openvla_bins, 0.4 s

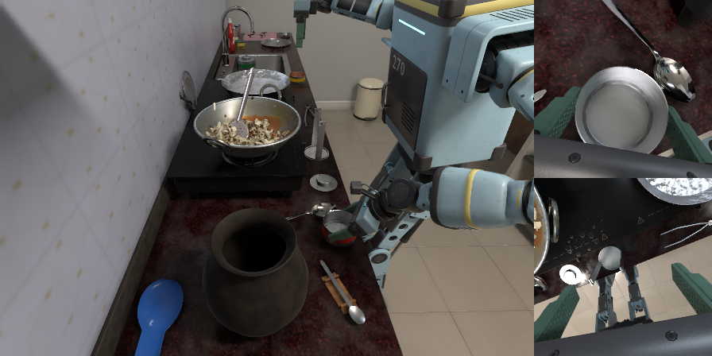R 114 -468 985, 1 79 62, 16 -61 78, 108. L 198 125 788, -54 41 73, 49 -55 68, 93. Base. Camera 1453, -1 -78 -62

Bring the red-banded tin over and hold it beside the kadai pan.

128 128 128 128 128 128 250 128 141 139 128 128 128 201 128 128 128
